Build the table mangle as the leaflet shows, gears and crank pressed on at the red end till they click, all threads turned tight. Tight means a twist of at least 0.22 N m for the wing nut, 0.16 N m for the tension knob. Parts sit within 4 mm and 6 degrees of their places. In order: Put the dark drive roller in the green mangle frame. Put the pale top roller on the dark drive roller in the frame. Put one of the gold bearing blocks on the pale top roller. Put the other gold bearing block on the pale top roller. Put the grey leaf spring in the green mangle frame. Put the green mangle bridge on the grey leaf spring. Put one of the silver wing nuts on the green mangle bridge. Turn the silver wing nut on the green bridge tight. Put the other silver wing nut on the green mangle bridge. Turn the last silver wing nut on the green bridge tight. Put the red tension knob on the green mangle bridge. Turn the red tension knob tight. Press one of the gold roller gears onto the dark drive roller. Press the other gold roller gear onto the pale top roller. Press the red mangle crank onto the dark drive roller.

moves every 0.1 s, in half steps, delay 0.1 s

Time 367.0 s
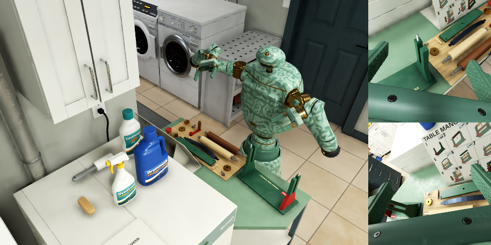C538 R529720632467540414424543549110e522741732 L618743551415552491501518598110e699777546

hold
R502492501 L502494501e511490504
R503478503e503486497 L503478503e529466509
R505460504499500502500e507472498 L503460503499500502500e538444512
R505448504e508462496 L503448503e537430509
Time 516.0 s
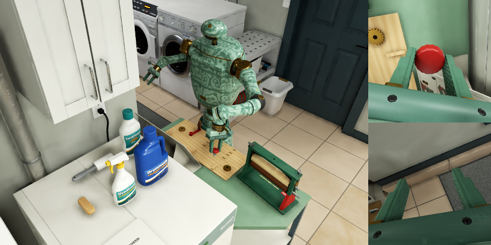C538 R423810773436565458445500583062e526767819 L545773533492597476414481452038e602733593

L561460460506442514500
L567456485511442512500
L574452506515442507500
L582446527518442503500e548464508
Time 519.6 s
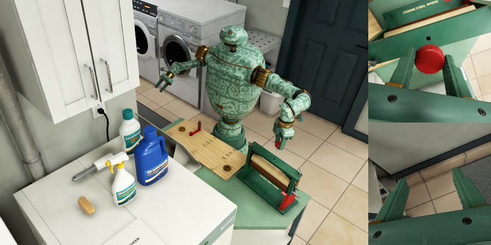C538 R450810746436565458445500583062e553767792 L615747516499600499514500401038e653716574

L493548502
L495542503
L495530503
L497514501
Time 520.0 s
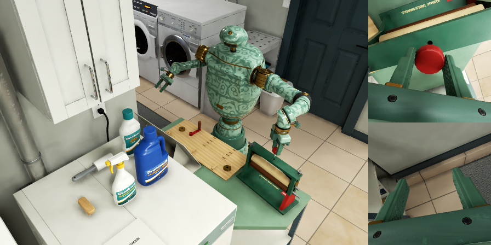C538 R450810746436565458445500583062e553767792 L614756517499600499514500401038e655719574

L500504500500502500500
hold
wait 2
L502502501
L502504501
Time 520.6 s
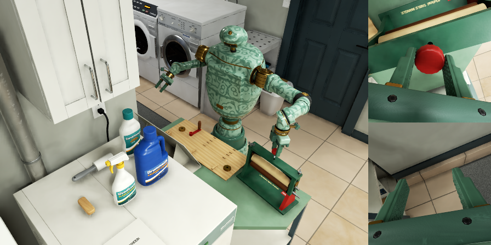C538 R450810746436565458445500583062e553767792 L614757517499600499514500401038e655720574

L502508501
L500508500
L500508500
L500508500
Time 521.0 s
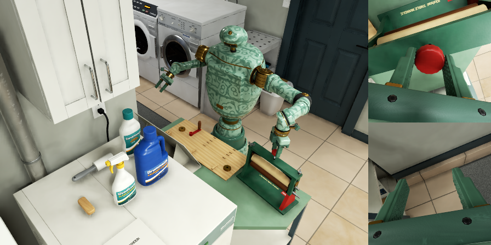C538 R450810746436565458445500583062e553767792 L614758516499600499514500401038e655720574

L500508500
L500508500
L500508500
L502506501
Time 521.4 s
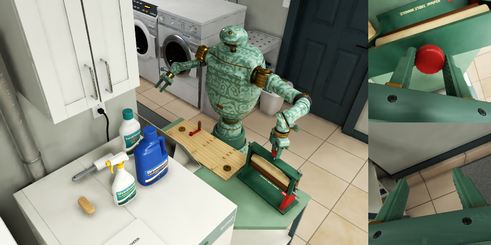C538 R450810746436565458445500583062e553767792 L614760516499600499513500401038e655721574

L502506501
L499508502
L499508502
L500508500
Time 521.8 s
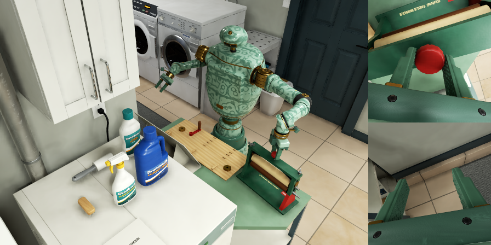C538 R450810746436565458445500583062e553767792 L614762516499600500513500401038e656722575

L500506500
L500506500
L500508500
L500500500
hold
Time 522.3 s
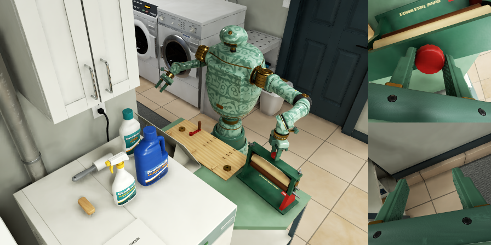C538 R450810746436565458445500583062e553767792 L614763516499600499513500401038e656722575

hold
hold
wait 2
L500500500500542500500
L500500500500586500500
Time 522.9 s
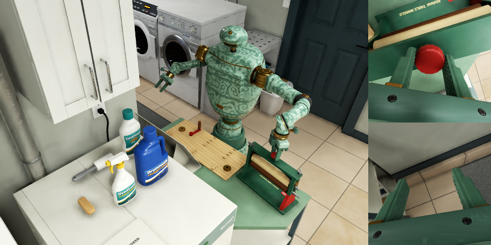C538 R450810746436565458445500583062e553767792 L614763516499600500514500401038e656722575

L500500500500608500500
L500500500500608500500
L500500500500608500500
L500500500500608500500
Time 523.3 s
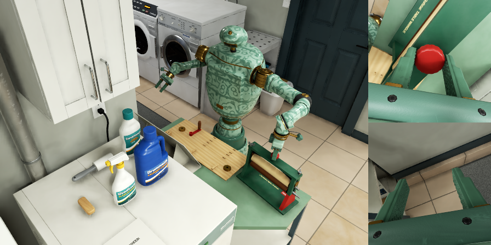C538 R450810746436565458445500583062e553767792 L614763516499600500448499415038e656721575

L500500500499608502500
L500500500499610502500
L500500500499610502500
L500500500499608502500
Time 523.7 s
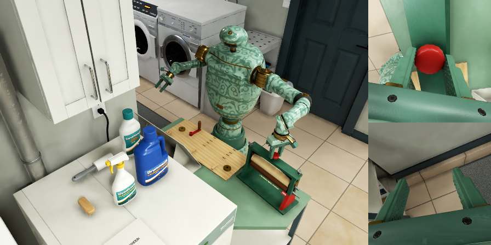C538 R450810746436565458445500583062e553767792 L614763516499600500403499476038e656720575

L500500500499608502500
L500500500499608502500
L500500500499610502500
L500500500499608502500
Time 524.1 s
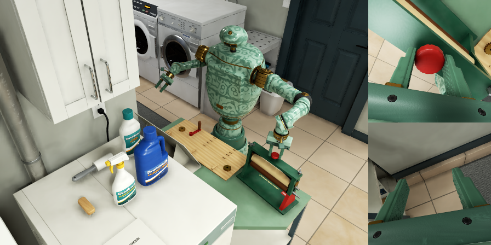C538 R450810746436565458445500583062e553767792 L614763516500600500420500560038e656720575

L500500500499608502500
Re500500500 L500500500499608502500e501490503
L500500500500610500500
L500500500500610500500
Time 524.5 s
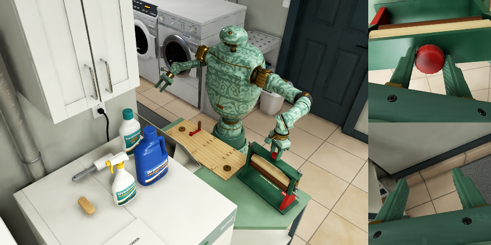C538 R450810746436565458445500583062e553767792 L614763516499600499476500597038e656719575

L500500500500608500500
L500500500500608500500
L500500500500608500500
L500500500500606500500
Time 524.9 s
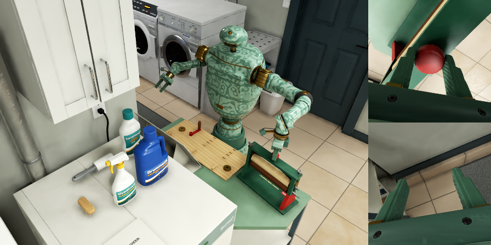C538 R450810746436565458445500583062e553767792 L614763516499600499560501580038e656717575

L500500500500588500500
L500500500500564500500
L500500500500534500500
hold
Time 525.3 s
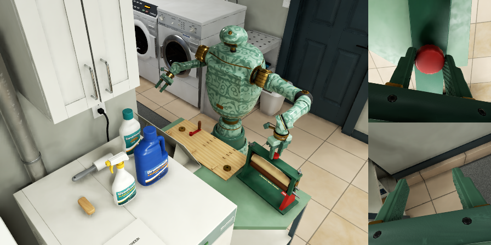C538 R450810746436565458445500583062e553767792 L614763516499600500593501536038e656717575

hold
L500500500502500501510
L500500500502500501509
hold
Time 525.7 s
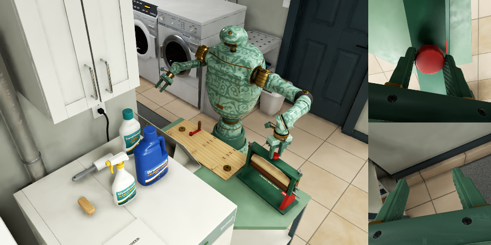C538 R450810746436565458445500583062e553767792 L614763516499600500594501534048e656717575

hold
L502498501498492499500
L502500501500454500500
L500500500500412500500
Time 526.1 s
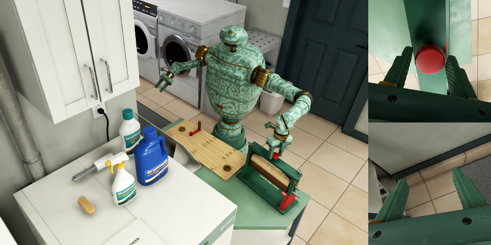C538 R450810746436565458445500583062e553767792 L614763516499600500593501536047e656717575

L500500500500390500500
L500498500500386500500
L500500500500384500500
L500500500501384498500
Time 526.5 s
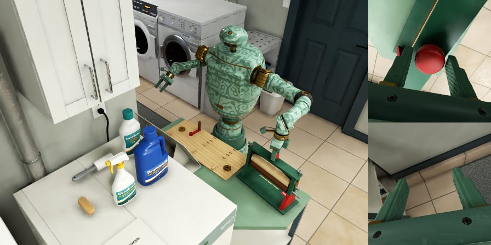C538 R450810746436565458445500583062e553767792 L614763516499600500538500592047e656718575

L499500502501384498500e501500498
L499498502500384500500
L500498500500386500500
L502500501500386500500
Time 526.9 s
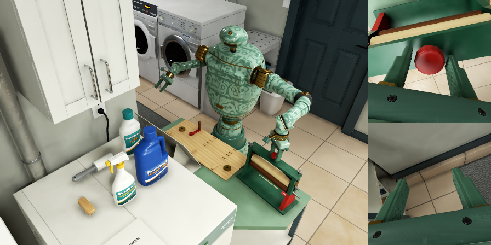C538 R450810746436565458445500583062e553767792 L614763516499600500467500594047e656719575

L500500500500384500500
L500500500500384500500
L500498500501384498500
L500500500501386498500
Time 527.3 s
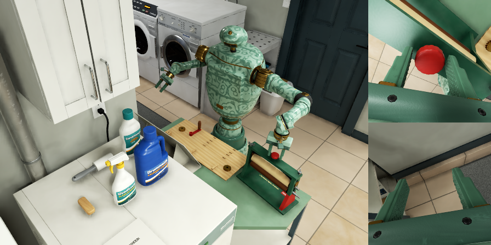C538 R450810746436565458445500583062e553767792 L614763516499600500408499539047e656720575

L500498500500386500500
L501500503500388500500
L501500503500408500500e503496499
L500500500500432500500
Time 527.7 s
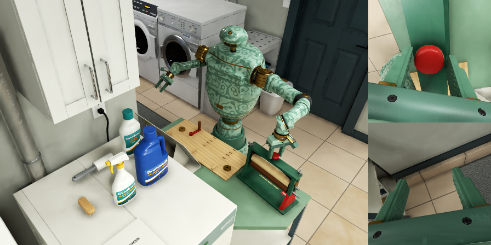C538 R450810746436565458445500583062e553767792 L614763516499600500413499451047e656721575

L500498500500464500500
hold
L500500500500498500500
L500500500500500500460
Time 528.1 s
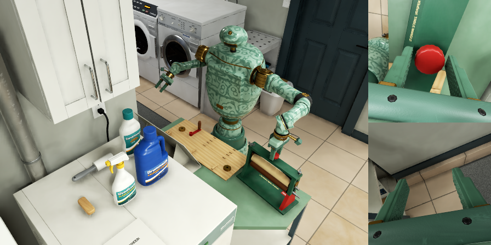C538 R450810746436565458445500583062e553767792 L614763516499600500426499433047e656721575

L500498500500500500460
L500498500500500500461
hold
L500498500500508500500
L500498500500542500500
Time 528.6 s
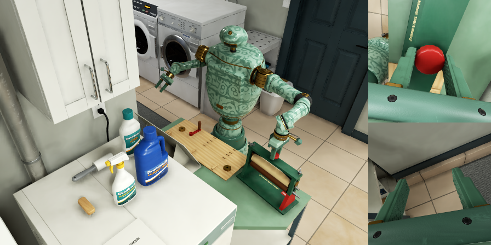C538 R450810746436565458445500583062e553767792 L614763516499600500426499433038e656721575

L500498500500580500500
L500498500500602500500
L500498500500606500500
L500498500500604500500
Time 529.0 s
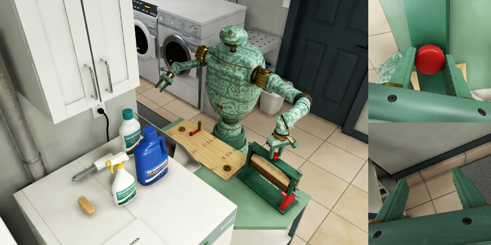C538 R450810746436565458445500583062e553767792 L614763516499600500401499484038e656720575

L500498500499604502500
L500498500499606502500
L500498500499606502500
L500498500499606502500
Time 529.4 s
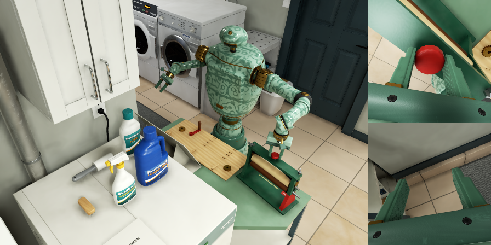C538 R450810746436565458445500583062e553767792 L614763516499600500417500556038e656719575

L500498500499606502500
L502498501499606502500
L502500501499604502500
L502498501500604500500
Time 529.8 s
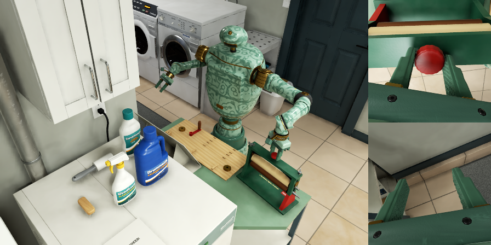C538 R450810746436565458445500583062e553767792 L614763516499600500479500598038e656719575

L502498501500606500500
L500498500500606500500
L500498500500604500500
L500498500499604502500
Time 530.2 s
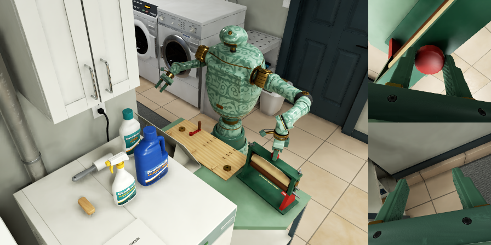C538 R450810746436565458445500583062e553767792 L614764516499600500551500586038e656718575

Re498500499 L502500501500602500500e499488502
L502498501500584500500
L503498499500562500500
L501498498500534500500
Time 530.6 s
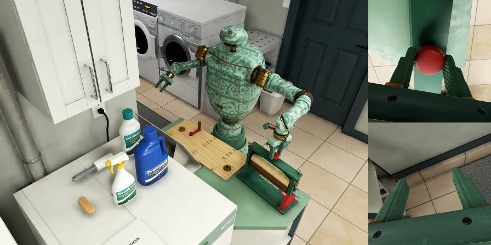C538 R450810746436565458445500583062e553767792 L614764516499600500593501537038e656716575

hold
hold
L500498500500500500510
L500498500499500502509
